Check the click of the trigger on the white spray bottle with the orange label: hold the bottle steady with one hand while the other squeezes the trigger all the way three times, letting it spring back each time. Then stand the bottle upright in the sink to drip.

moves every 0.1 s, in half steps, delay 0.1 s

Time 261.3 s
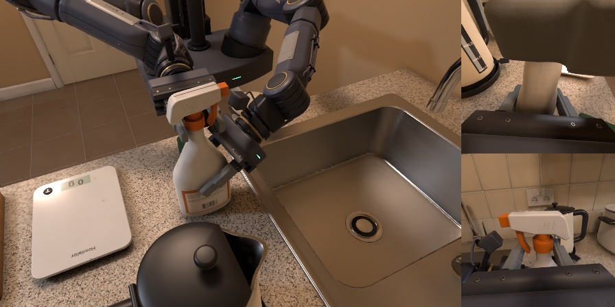C545 R489580341541513410409498459051e396545419 L483610342427547451444499583059e544573446

R503496505499498498527
hold
hold
hold
hold
R501498502
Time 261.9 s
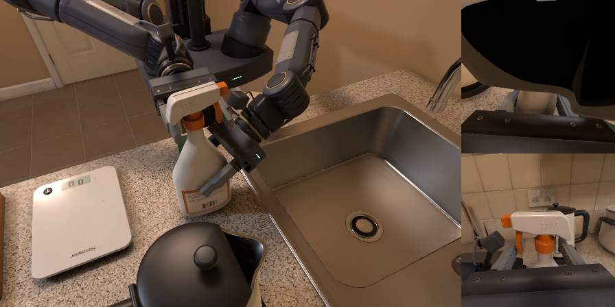C545 R489580342541512410409499458078e396546419 L483610342427547451444499583059e544573446

hold
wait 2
R488494534500500498500
R475488568 L500494502
R467486587 L500476502
R463486588 L505452503
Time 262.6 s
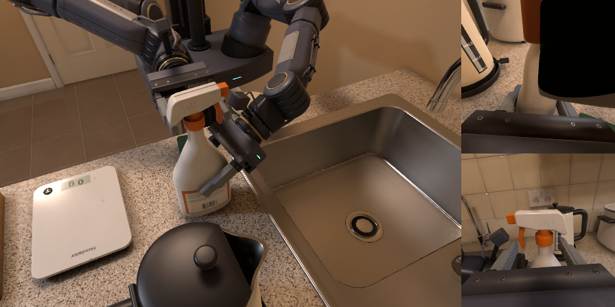C545 R487579348542512410409500458078e393543422 L483610342427547451444499583059e544573446

R462486583 L531434516
R467488576 L560436531
R474490564 L587458539
R481492547e495470540 L598480544
R490496526e501482523 L602494547500498502500
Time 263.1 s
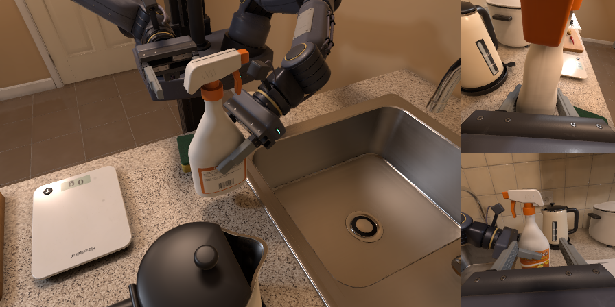C545 R478576369542512410409500458078e386532437 L493598346427547450444500583059e552564452

L602494547
L601496549
L600494547
L602496547
L600504547
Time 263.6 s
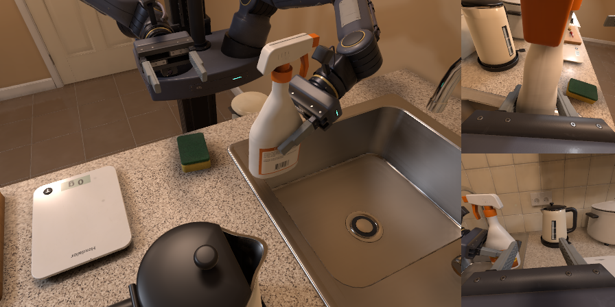C545 R477576371542512410409500458078e386530441 L520598358428547449443500582059e572562465

L588528537
L570556527
L542580512
L520596501
L506602493
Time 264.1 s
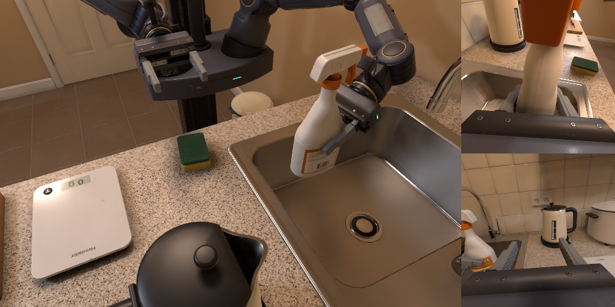C545 R477576371542512410409500458078e386530441 L542613366427547450443500582059e582572471

L504604491
L504600493
L503592495
L503578495
L503558497
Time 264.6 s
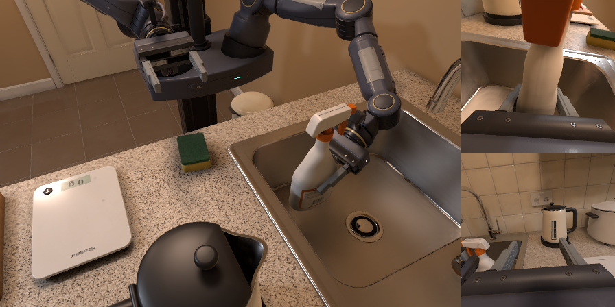C545 R477576371542512410409500458078e386530441 L543641363427547450443500582059e580590466

L500542500
L500528502
L500518502
L500512502
L499508504
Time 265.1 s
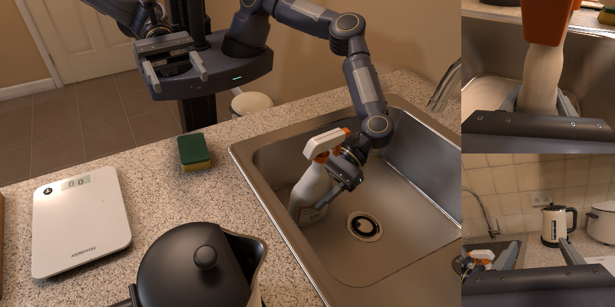C545 R477576371542512410409500458078e386530441 L543650362428547450443500582059e578596465

L499504504
L501500502
hold
hold
hold
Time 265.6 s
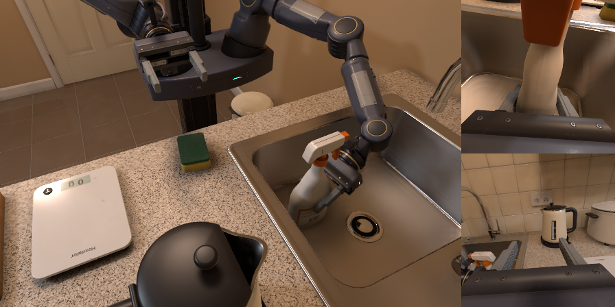C545 R477576371542512410409500458078e386530441 L543653362427547450443500582059e577597464

hold
R497496503
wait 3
L500500502500500500536
hold
hold
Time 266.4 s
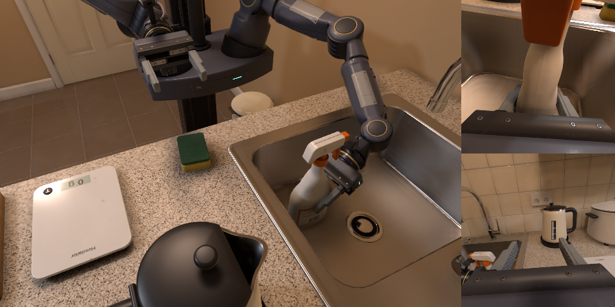C545 R477576372542512410409500458078e386530441 L543653362427547450443499582059e577597464

hold
hold
hold
hold
hold
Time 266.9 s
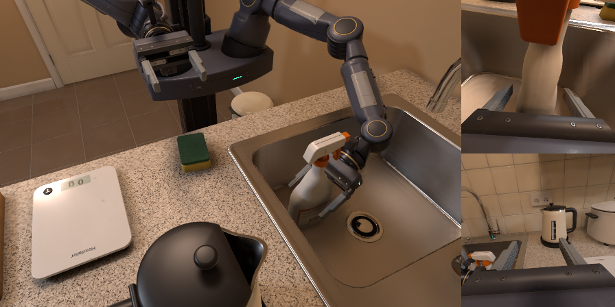C545 R477576372542512410409500458078e386530441 L543653362427547450443500582095e577597464

L501496504
L512488511
L526476521
L542458531
L549440536
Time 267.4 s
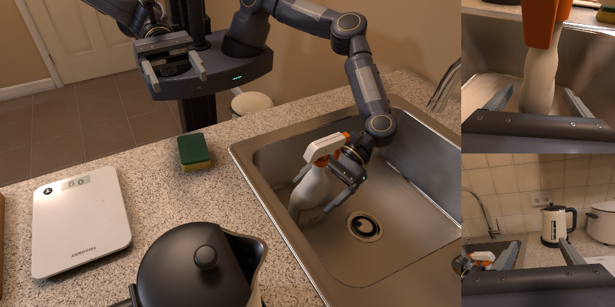C545 R477576372542512410409500458078e386530441 L548648366428547450443500582095e582594468

L544424533
L531412526500500500500
L524410520
L524406518
L526410521
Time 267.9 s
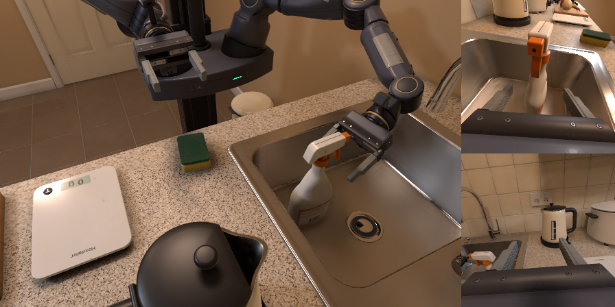C545 R477576372542512410409500458078e386530441 L557626372428547449443500582095e588578476

L530408522
L527420523
L524428520
L521442517
L516456512
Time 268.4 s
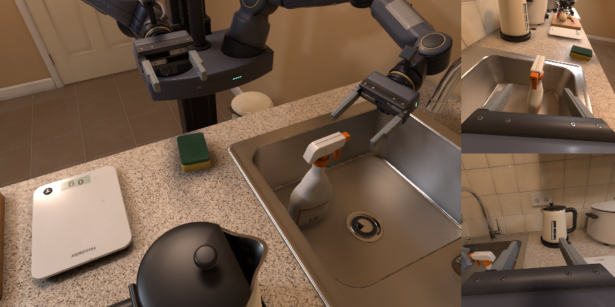C545 R477576372542512410409500458078e386530441 L564607377428547449443500582095e589568481

L508476508
hold
hold
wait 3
L498500501
hold
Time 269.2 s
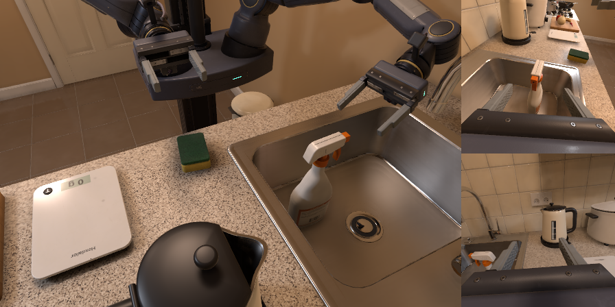C545 R477576372542512410409500458078e386530441 L566603378428547450443500582095e589566483

hold
hold
hold
hold
hold
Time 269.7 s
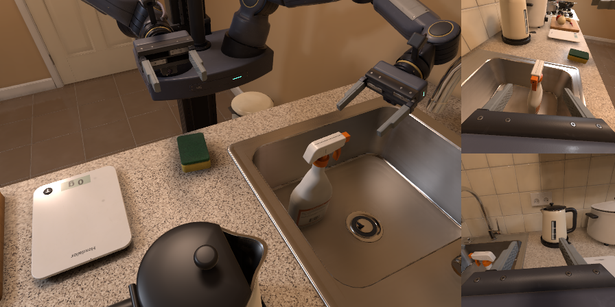C545 R477576372542512410409500458078e386530441 L565603378428547450443500582095e589566483

hold
hold
hold
hold
hold
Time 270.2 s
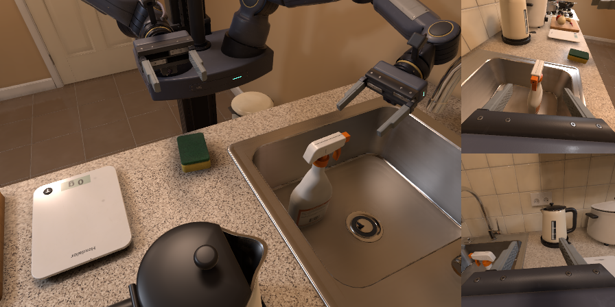C545 R477576372542512410409500458078e386530441 L565603378428547450443500582095e589566483

done
